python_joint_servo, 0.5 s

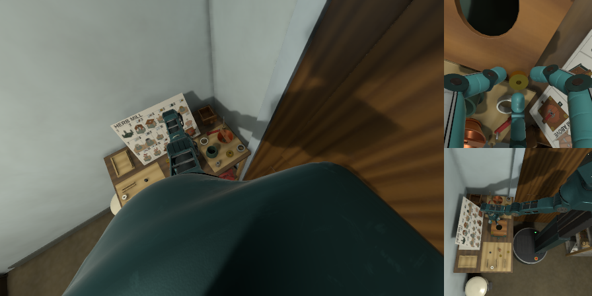R joints 9 44 33 -4 -114 -6, 524 -73 912, 5 0 -100, 100 -6 5, 35, tips 0 -26 152, 23 13 152, -22 13 152. Torso joints 828. Base. Camera 83 -34 1702, 38 -25 -89, -55 -84 0
arm.servo_j([0.150, 0.763, 0.579, -0.062, -1.984, -0.098])
arm.gripper.move(0.035)
arm.move_thumb(0.000, -0.026, 0.152)
arm.move_index(0.023, 0.013, 0.152)
arm.move_middle(-0.022, 0.013, 0.152)
torso.move(0.828)
base.move(0.000, 0.000, 0.000)

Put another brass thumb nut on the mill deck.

arm.servo_j([0.023, 0.542, 0.996, -0.619, -1.816, -1.109])
arm.gripper.move(0.036)
arm.move_thumb(0.000, -0.025, 0.152)
